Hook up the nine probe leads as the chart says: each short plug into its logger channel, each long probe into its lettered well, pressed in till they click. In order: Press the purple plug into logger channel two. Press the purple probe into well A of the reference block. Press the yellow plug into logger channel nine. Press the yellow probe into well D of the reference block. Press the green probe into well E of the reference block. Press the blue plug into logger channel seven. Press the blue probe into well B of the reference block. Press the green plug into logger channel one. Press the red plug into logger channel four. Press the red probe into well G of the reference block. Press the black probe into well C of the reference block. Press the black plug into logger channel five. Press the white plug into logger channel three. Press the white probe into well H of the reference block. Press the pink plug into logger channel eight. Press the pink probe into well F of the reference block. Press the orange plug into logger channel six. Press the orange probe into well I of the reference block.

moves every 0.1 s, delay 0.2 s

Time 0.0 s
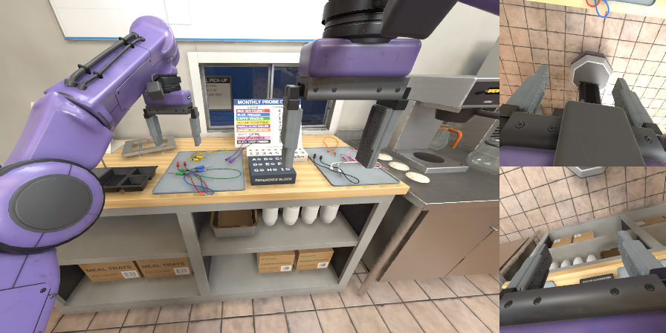C529 R525528303500600500400500500094e580515256 L451544360500600500600500499094e440532288 E500530

hold
E500510
E500535
E500563
E499580
E499575
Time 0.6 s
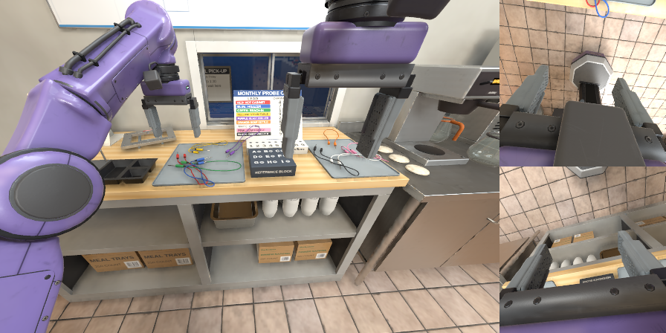C535 R524526303500600500400500500094e580513257 L451542360500600500600500500094e440530289 E500536

E499550
hold
hold
hold
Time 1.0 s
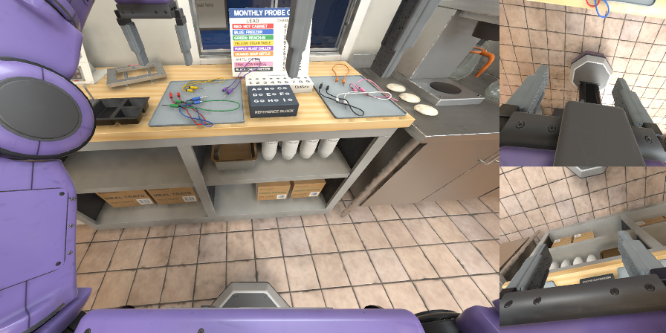C550 R524521306500600500400500499094e580508260 L450537363500600500600500500094e440525291 E500551

hold
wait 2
R500499500 L500499500
R500497500e500497500 L500497500e500497500
R500492500e500492500 L500492500e500491500
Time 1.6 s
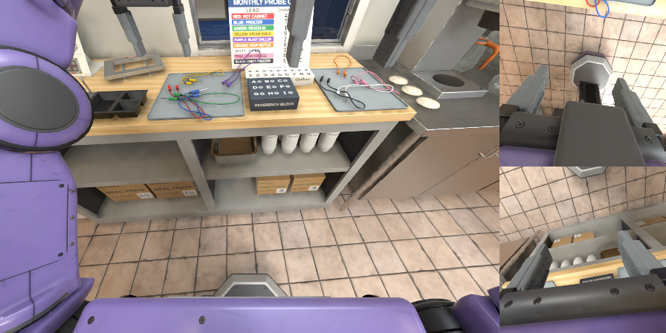C551 R524521306500600500400500499094e580508260 L450537363500600500600500500094e440525291 E500552

R500485500e501485500 L500485500e499483499
R500478499e500479500 L500478500e500479500
R500473499e498474499 L500472500e503479504
R500468499e495471497 L500468500e505481506
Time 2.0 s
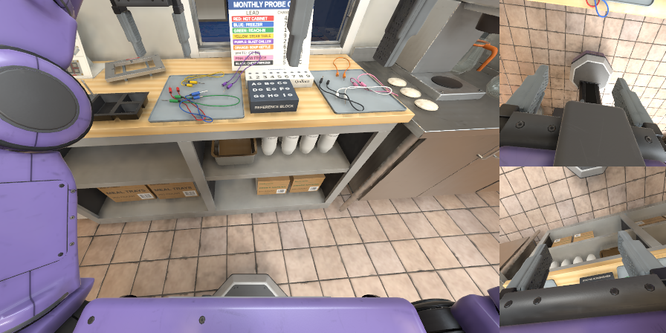C551 R524520306500600500400500499094e580508260 L450537363500600500600500500094e440525291 E500552

R500468500e496471497 L500468500e504479505
R500469500e497472498 L500470500e502475502
R500472500e500473500 L500472500e500473500
R500472500e499473500 L500472500e500473500
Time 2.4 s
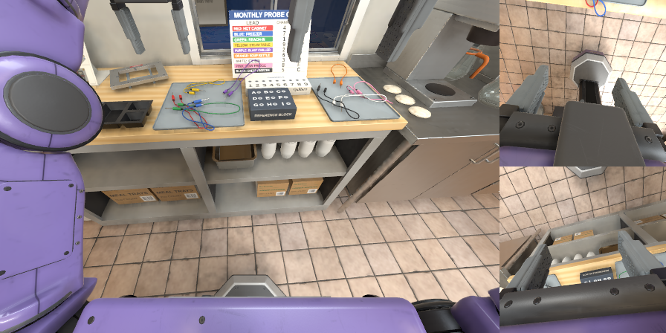C551 R524519306500600500400500499094e579508259 L450536363500600501600500500094e441528293 E500552

R500473500e500473500 L500472500e500473500
R500473500e500473500 L500472501e500473499
R500472500e499473500 L500471501e500473500
R500472500e500473500 L500472500e499473500
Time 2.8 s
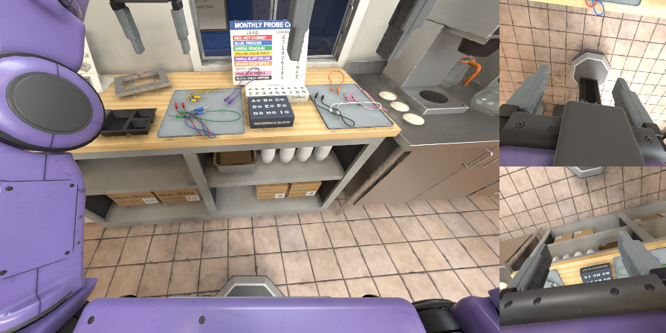C551 R524519307500600500400500499094e579507259 L450536363500600501600500500094e441527293 E500552

R500472500e500473500 L500472500e499473500
R500473499e500473500 L500472500e499473499
R500472499e500473500 L500472501e500473500
R500473500e500473500 L500473501e499473500
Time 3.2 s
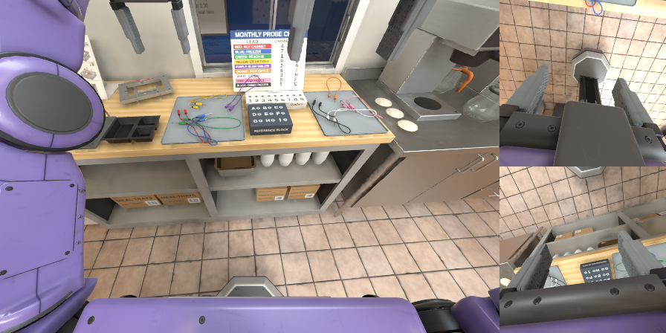C551 R524519307500600500400500499094e579507259 L450536363500600501600500500094e441527293 E500552

R500473500e500473500 L500473500e499473499
R500475500e502474502 L500474500e498471498
R500479500e506476504 L500478500e495466493
R500485500e505483504 L500485500e496473494
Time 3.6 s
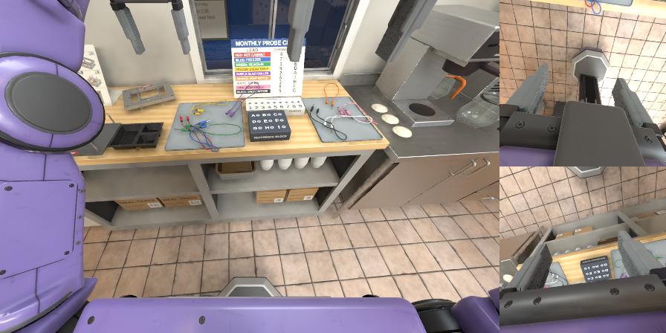C551 R524519306500600500400500499094e579507259 L450536363500600500600500500094e441527293 E500552

R500492500e503491502 L500492500e497485496
L500497500e499496499
hold
hold
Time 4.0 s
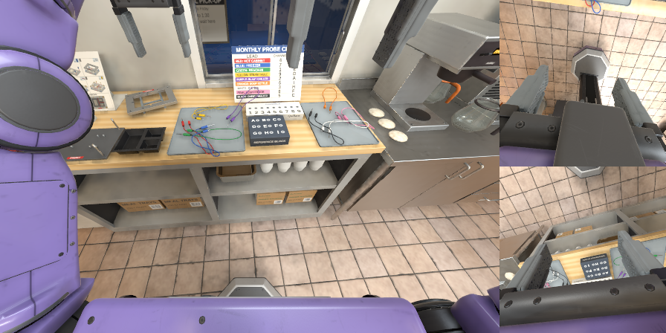C551 R524521306500600500400500499094e580508261 L450537363500600500600500500094e439525291 E500552

hold
hold
hold
B501500494
B503500481
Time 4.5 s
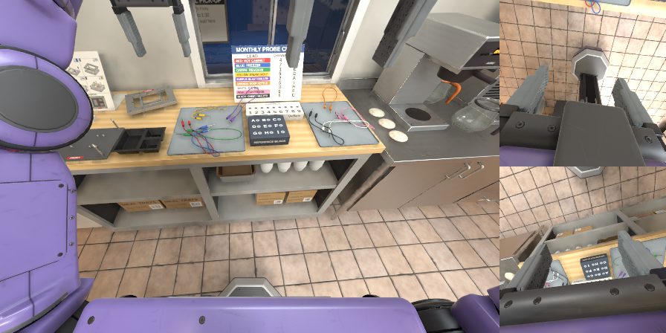C551 R524521306500600500400500499094e580508260 L450537363500600500600500500094e440525291 E500552

R501500500 L501500501 B505500464
R503500501 B507500450
L505500501 B509499439
R504500501 L505500501 B510499431
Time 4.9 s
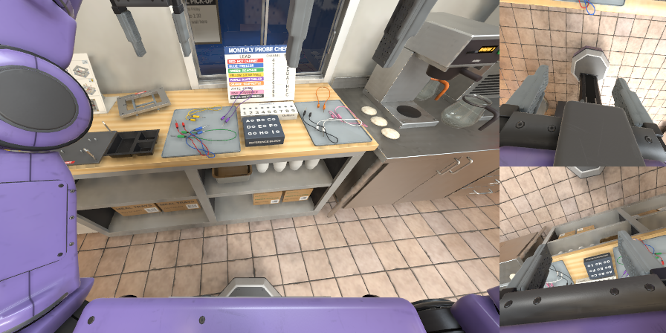C551 R524521306500600500400500499094e582508259 L450537363500600500600500500094e442525294 E500552

B511499427
B511499428
B510499433
B508499441
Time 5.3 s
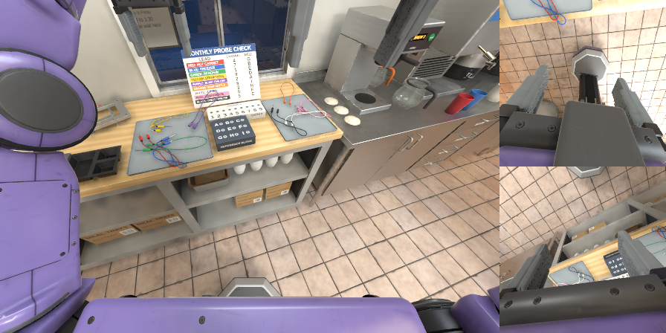C551 R524521306500600500400500499094e580508260 L450537363500600500600500500094e440526292 E500552

B507500452
L499499498 B505500466
B503500482
L497500499 B504500495
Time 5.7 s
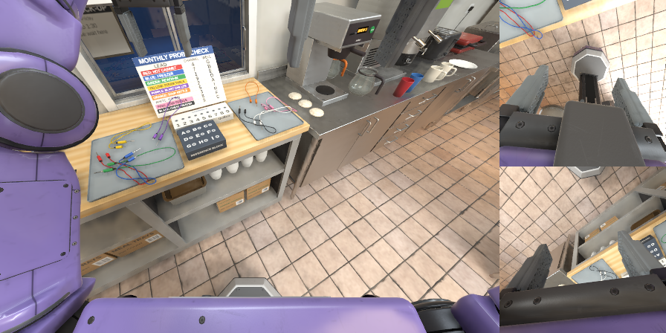C551 R524521306500600500400500499094e580508260 L450537363500600500600500500094e440526292 E500552

R496499499 L496500499 B512500501
L497500500 B523500501
R499501505 B535500501
B545500501
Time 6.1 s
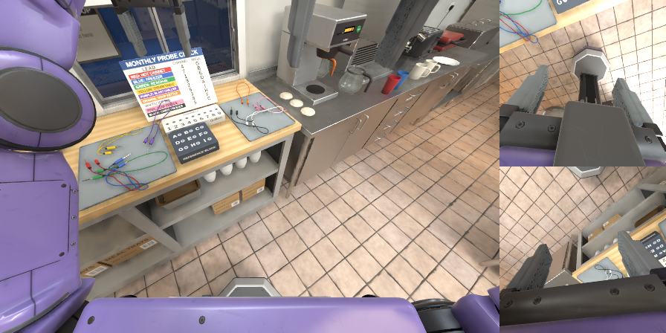C550 R524520307500600501400500499094e580508264 L450537363500600501600500500094e440525295 E500552

L501503507 B554500501
B561500501
B565500501
B567500501
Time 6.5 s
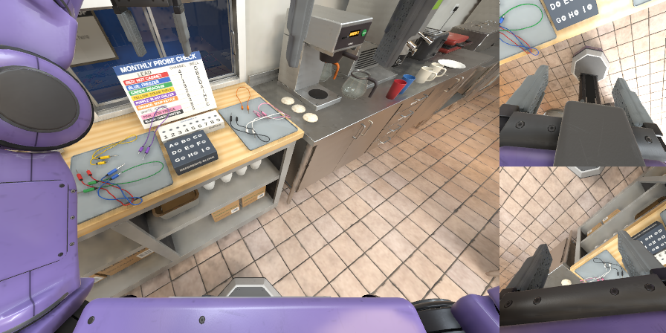C551 R524521307500600500400500499094e580508264 L450537363500600500600500500094e439525295 E500552

B567500500
B565500500
B560500500
B554500501
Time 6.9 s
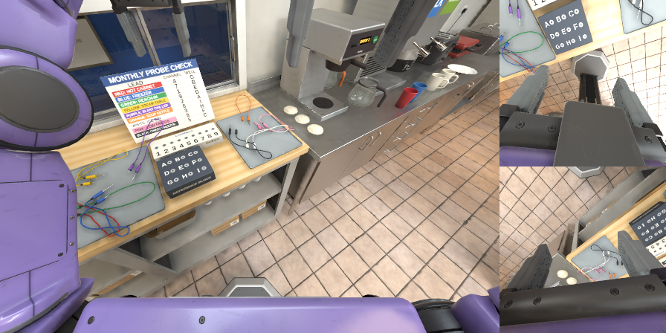C551 R524521307500600500400500499094e580508264 L450537363500600500600500500094e440525295 E500552

B545500501
B535500500
B524500500
B512500500
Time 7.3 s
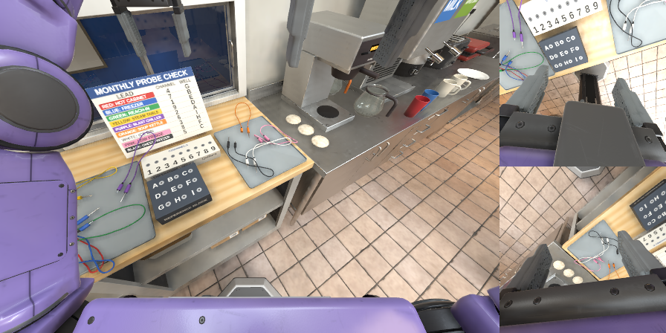C551 R524521306500600500400500499094e580508261 L450538363500600500600500500094e440525292 E500552

B504500505
B502500518
B505500535
R497500501 L497501501 B508500550
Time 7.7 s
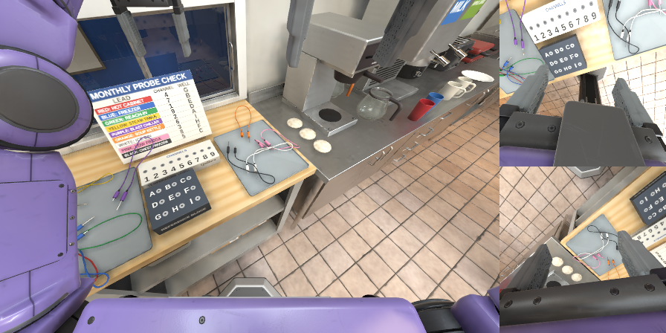C551 R524521306500600500400500499094e579508261 L450537363500600500600500500094e438525291 E500552

L495503504 B510501562
B511501570
B512501571
R499499497 L499498497 B511501568
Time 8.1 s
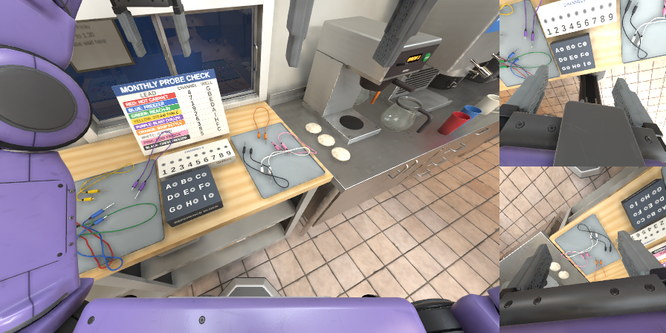C551 R524521306500600500400500499094e579508263 L449538363500600500600500500094e437524289 E500552

B510501562
B508501551
B506500537
L503500501 B503500520
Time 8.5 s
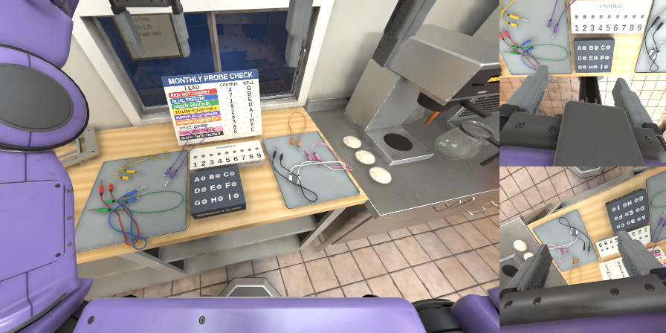C551 R524520307500600500400500499094e580508261 L449537363500600500600500500094e439524291 E500552

R503500499
hold
hold
hold
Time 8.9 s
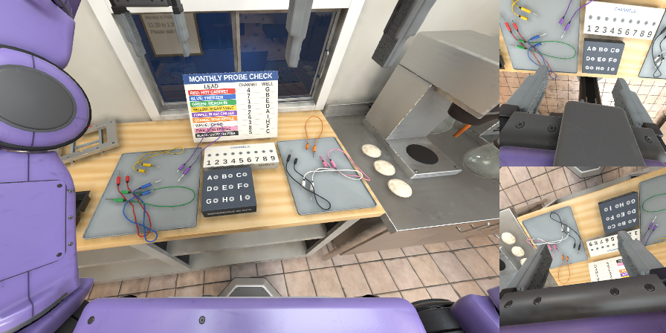C551 R524521307500600500400500499094e581508260 L450537363500600500600500500094e440525291 E500552

hold
L499501501
hold
hold
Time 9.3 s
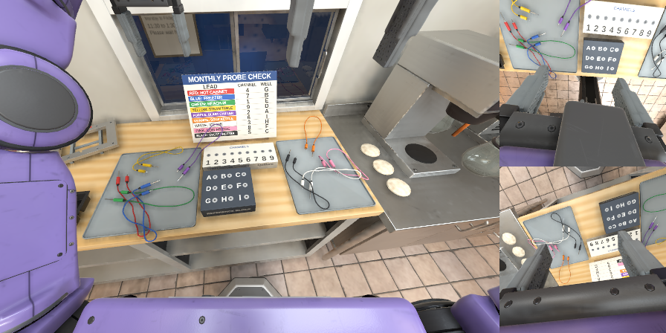C551 R524521307500600500400500499094e580508260 L450537363500600500600500500094e439525291 E500552

L501499499
hold
hold
hold
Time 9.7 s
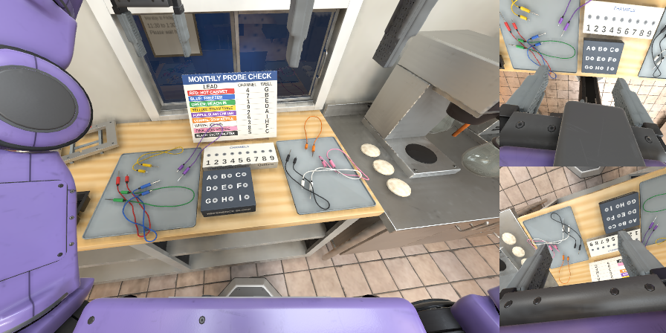C551 R524521307500600500400500499094e580508260 L450537363500600500600500500094e439525291 E500552

B500500496
B500500483
B500500465
R503500499 L503499500 B500500449
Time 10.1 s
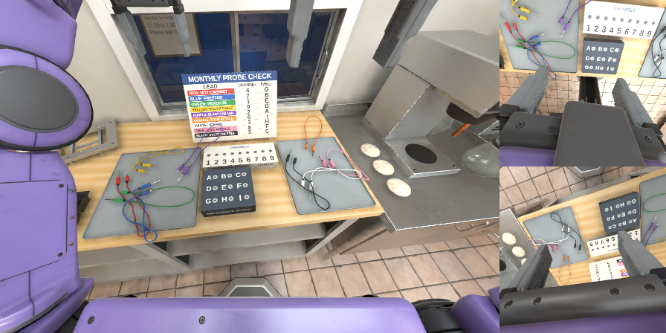C551 R524521307500600500400500499094e581508259 L450537363500600500600500500094e441525292 E500552

L505499500 B500500438
R504500500 B500500433
L503500500 B500500435
B500500443
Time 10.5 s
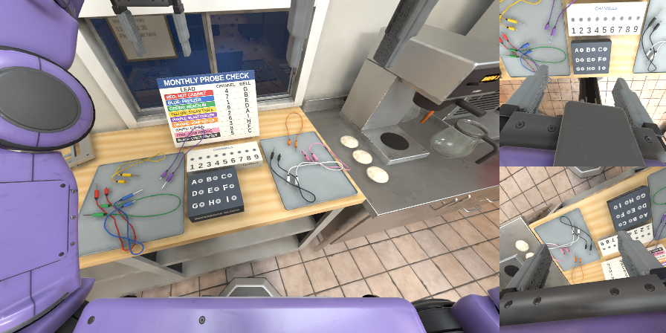C551 R524521306500600500400500499094e581508258 L450537363500600500600500500094e442525293 E500552

L498500499 B500500455
B500500472
L496500499
R497500500
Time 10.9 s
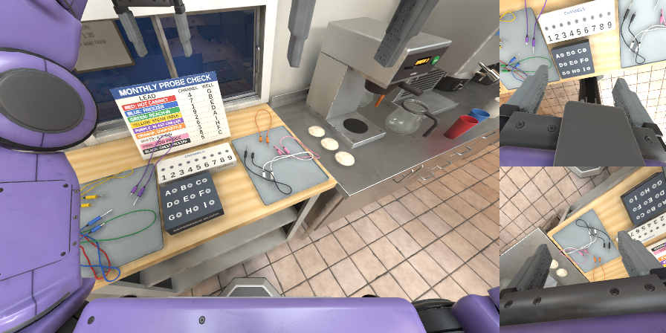C551 R524521307500600500400500499094e580508260 L450537363500600500600500500094e440526292 E500552

hold
L498500500
hold
hold
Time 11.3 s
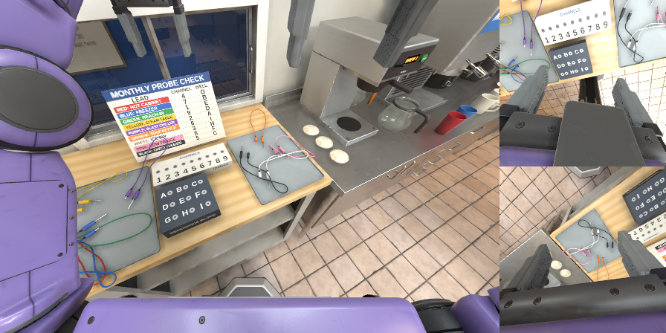C551 R524521306500600500400500499094e581508260 L450537363500600500600500500094e440525291 E500552

hold
hold
hold
R495500508 L493502497498501501460
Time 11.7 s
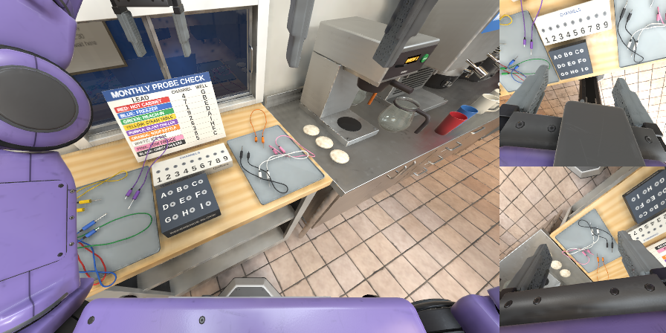C551 R524521306500600500400500499094e580508260 L450537363500600500600500500094e439525291 E500552

R492501517499501501500 L485507493495502502460
R486510530493504507500 L472520487490504503460
R481519541487508514500e493516541 L460534483486505504471
R478530550483513518500e497525550 L453546482483505505500
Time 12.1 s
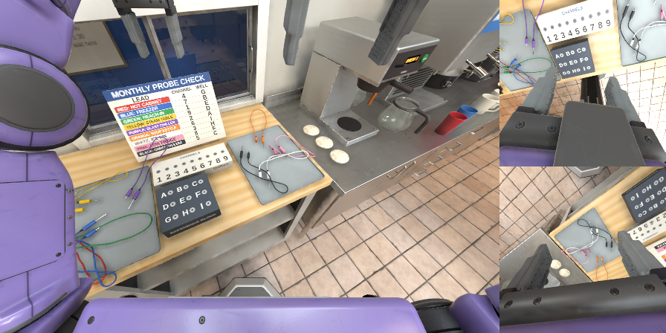C551 R522521310499600499400499500094e577508264 L447539362498600497600502499053e436523290 E500552

R479537555481516520500 L452551484483505505500
R482543557480519519500 L454553485484505504500
R485545557481521519500 L456554485486504503500
R486547556482523517500 L457555485486504503500e468514503
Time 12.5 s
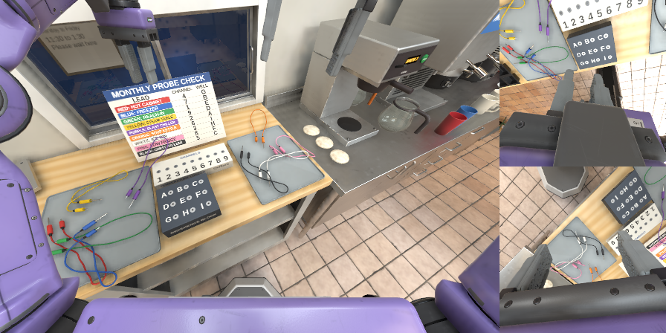C551 R515531327477595480404480518094e576518281 L431555355492597477599506492027e425522286 E500552

R488547556483524516500 L458556487487504503500
R489549557483525516500 L459556489487503502500
R492551558484526516500 L459557491487503502500
R494552558485527516500 L461558492487502501500
